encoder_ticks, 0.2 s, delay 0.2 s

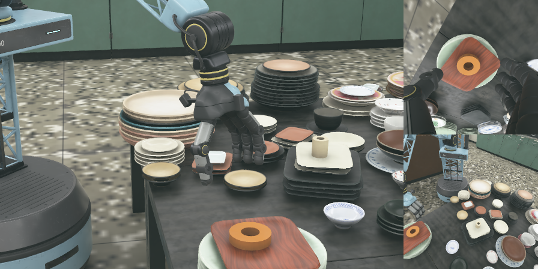R joints 17 63 16 60 -15 49 -84, 974 -135 234, 18 2 -98, 14 99 4, 110, tips 0 -68 176, 30 65 178, 0 66 178, -30 65 178. Torso joints 301. Camera 1668 -1255 779, -53 78 -34, 83 56 0
2237,2767,2224,2728,1882,2601,1097,110,0,-68,176,30,65,178,0,66,178,-30,65,178,301

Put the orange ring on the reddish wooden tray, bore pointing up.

2237,2765,2225,2729,1883,2605,1096,110,0,-68,176,30,66,178,0,66,178,-30,66,178,301
